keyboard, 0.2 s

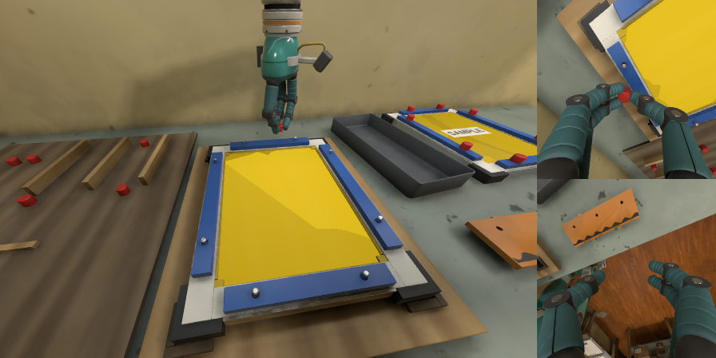R 464 43 52, 0 100 0, 98 0 -19, 60, tips 0 -39 145, 12 38 146, -12 38 146. L 21 163 360, 1 100 1, -44 1 -90, 6, tips 0 12 144, 12 -11 145, -12 -12 146. Base. Head 12 41. Camera 246, 0 66 75, 100 0 0

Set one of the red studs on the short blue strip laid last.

L> d25 s9 e3 x6
